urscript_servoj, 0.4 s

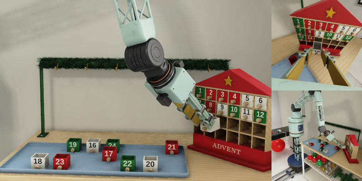R joints 13 62 103 112 42 19, 960 7 144, 56 51 -66, 67 -74 0, 43. Torso joints 341. Base. Camera 796 -1362 448, -4 99 -15, 100 4 1
servoj([0.2195, 1.0908, 1.7929, 1.9525, 0.7307, 0.3261])
rq_move(193)
set_torso([0.341])
set_base([0.000, 0.000, 0.0000])

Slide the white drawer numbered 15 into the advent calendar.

servoj([0.1964, 1.0980, 1.7778, 1.9988, 0.7203, 0.3194])
rq_move(207)
set_base([0.000, 0.000, 0.0001])
